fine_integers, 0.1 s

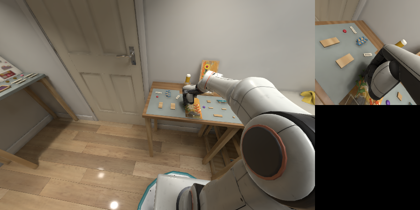R 600 31 21, 0 0 -100, 95 33 -1, 0, tips 30 63 114, 24 68 177, 8 62 106, -14 57 94, -32 55 85. Base. Camera 23 166 536, 72 9 -69, 12 -99 0
59992,3097,2080,-18237,-25572,95,0,2951,6270,11382,2433,6828,17695,836,6183,10577,-1425,5678,9390,-3167,5514,8455,0,0,0

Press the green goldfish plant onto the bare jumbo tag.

60087,2822,2109,-18242,-25577,96,0,2947,6261,11356,2398,6847,17720,835,6182,10564,-1423,5679,9379,-3152,5523,8482,6,5,3
